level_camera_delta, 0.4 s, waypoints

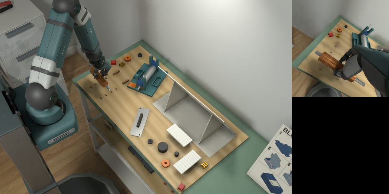R -278 1346 1208, -42 91 -7, 74 39 54, 16, tips 15 26 124, 15 69 125, 7 45 63. Base. Camera 1467, -2 78 62, 100 2 0

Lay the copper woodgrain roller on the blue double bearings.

R547444529499520504485t505541480i509456477m500500500 B500500500
